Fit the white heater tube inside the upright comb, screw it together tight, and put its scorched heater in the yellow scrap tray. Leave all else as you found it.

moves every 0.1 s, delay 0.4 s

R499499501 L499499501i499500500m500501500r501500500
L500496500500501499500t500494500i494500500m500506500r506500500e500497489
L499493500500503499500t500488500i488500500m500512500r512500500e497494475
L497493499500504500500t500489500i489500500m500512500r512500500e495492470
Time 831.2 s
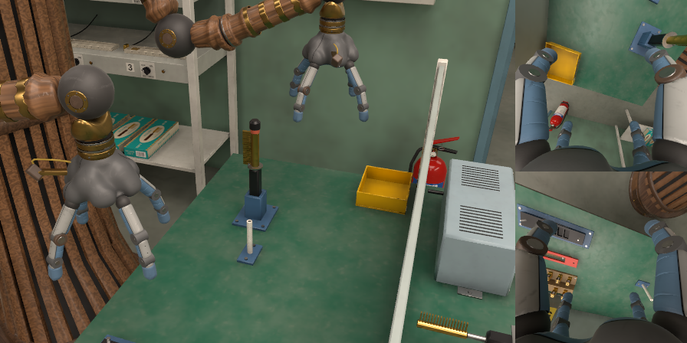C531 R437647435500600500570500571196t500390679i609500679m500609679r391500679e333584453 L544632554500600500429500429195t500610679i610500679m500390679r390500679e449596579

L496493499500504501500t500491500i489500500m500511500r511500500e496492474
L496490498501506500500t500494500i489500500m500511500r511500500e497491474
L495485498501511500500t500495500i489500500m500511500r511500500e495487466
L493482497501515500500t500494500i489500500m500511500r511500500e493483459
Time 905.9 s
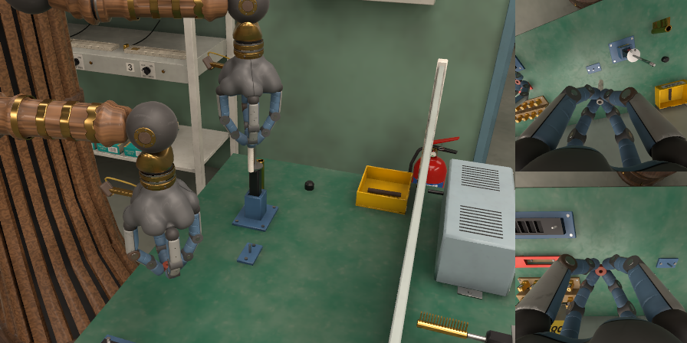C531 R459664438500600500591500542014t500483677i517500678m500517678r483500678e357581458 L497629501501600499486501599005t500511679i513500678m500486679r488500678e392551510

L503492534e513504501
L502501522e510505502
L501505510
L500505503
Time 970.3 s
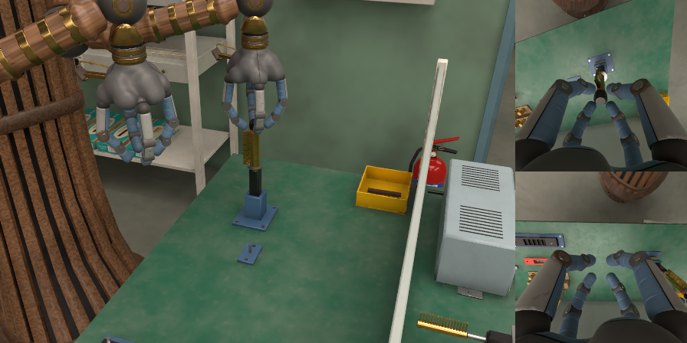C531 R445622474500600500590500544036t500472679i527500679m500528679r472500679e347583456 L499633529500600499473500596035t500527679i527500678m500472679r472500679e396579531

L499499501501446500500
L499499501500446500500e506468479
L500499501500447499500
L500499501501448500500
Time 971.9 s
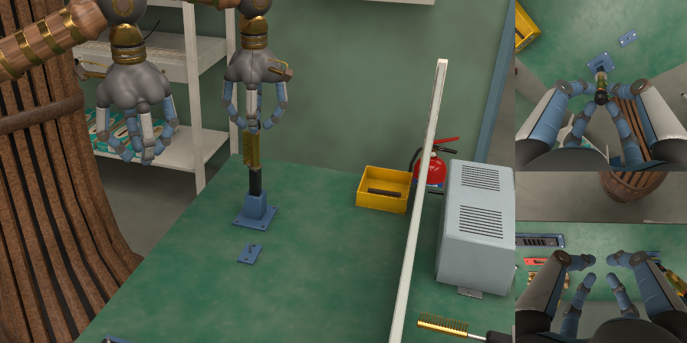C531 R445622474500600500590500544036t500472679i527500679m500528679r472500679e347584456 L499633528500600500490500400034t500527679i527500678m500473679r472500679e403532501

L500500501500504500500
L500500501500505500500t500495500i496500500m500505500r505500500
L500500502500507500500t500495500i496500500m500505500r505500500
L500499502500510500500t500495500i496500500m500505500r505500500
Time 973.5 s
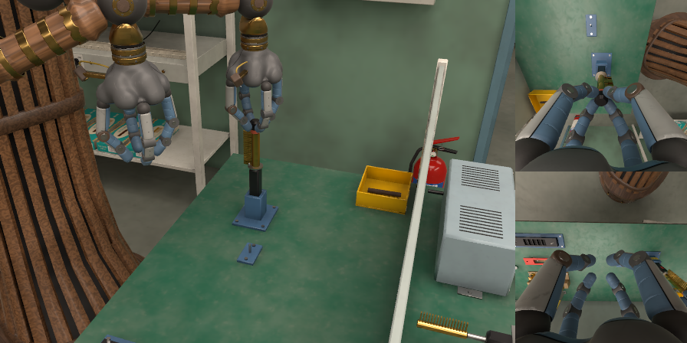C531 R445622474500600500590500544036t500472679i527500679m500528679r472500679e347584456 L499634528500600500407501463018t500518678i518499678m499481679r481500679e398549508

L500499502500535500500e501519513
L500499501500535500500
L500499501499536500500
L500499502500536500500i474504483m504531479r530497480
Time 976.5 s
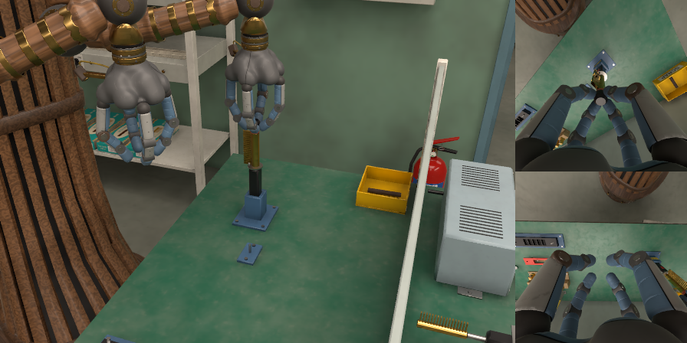C531 R445622474500600500590500544036t500472679i527500679m500528679r472500679e347584456 L499633528500600500529500596019t500520679i520493678m495481679r482499679e396579532

L500488501500497499500t500512500i512505500m504488500r487501500e501486485
L499479502500498500500t500515500i516504500m504484501r483501501e502475475
L499471504500495500500t500516500i518503500m503482501r481501501e504465468
L500467511500490500500t500512501i513502501m502486501r486500501e506460466
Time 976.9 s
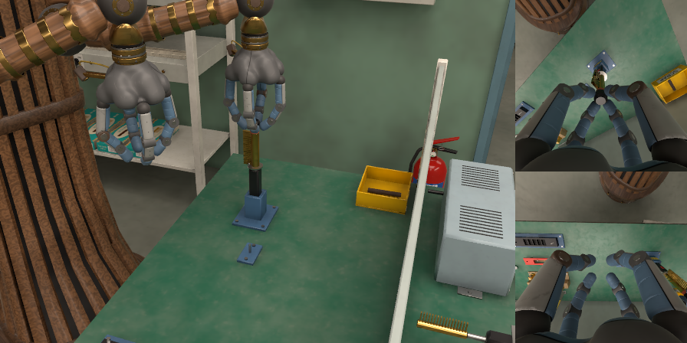C531 R445622474500600500590500544036t500472679i527500679m500528679r472500679e347584456 L499633528500600500525500597024t500523679i523494678m495479678r479499678e396579531

L501468525500477500500t500507500e510465472
L501472538501466500500e515470478
L501478543501464500500e518471481
L501483540500468500500e519476485
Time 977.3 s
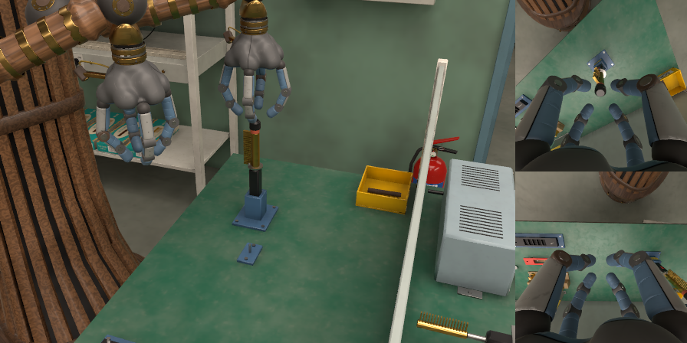C531 R445622474500600500590500544036t500472679i527500679m500528679r472500679e347584456 L499623530500600500518500598059t500540679i540499678m499461679r461500679e396569522

L501488531500477500500
L501493522501487500500
L500496511501494500500
hold
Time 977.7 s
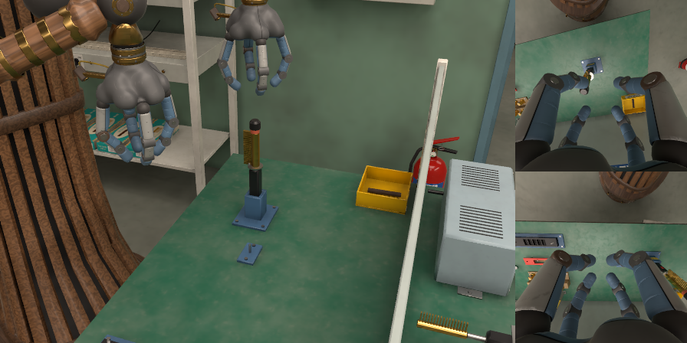C531 R445622474500600500590500544036t500472679i527500679m500528679r472500679e347584456 L500612545501600499472501596070t500545679i545500679m500455679r455500679e401555511

L499500501
hold
hold
hold
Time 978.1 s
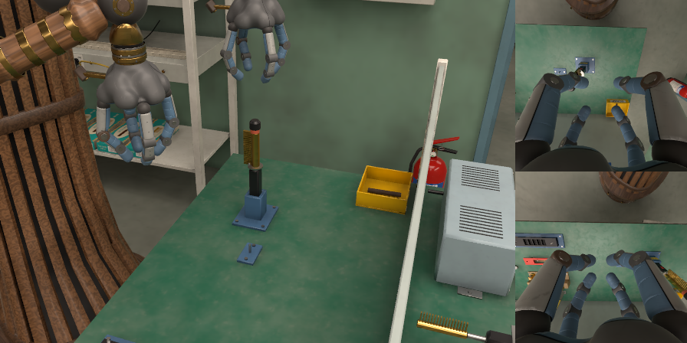C531 R445622474500600500590500544036t500472679i527500679m500528679r472500679e347584456 L500610552501600500455501589070t500545679i545500679m500455679r455500679e406551509

hold
L500500501
hold
hold
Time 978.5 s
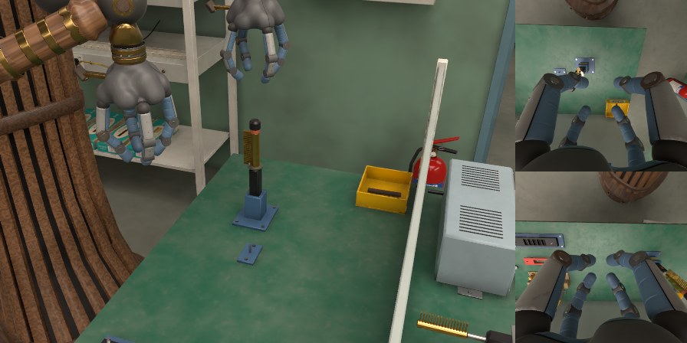C531 R445622474500600500590500544036t500472679i527500679m500528679r472500679e347584456 L500610552501600500455500589070t500545679i545500679m500455679r455500679e406552509

hold
hold
hold
hold
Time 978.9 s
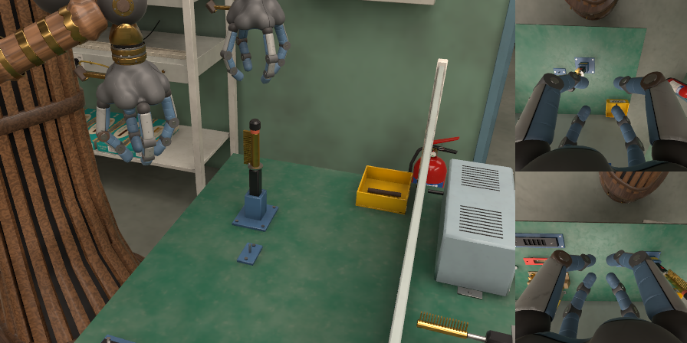C531 R445622474500600500590500544036t500472679i527500679m500528679r472500679e347584456 L500610552501600500455500589070t500545679i545500679m500455679r455500679e406552509

done
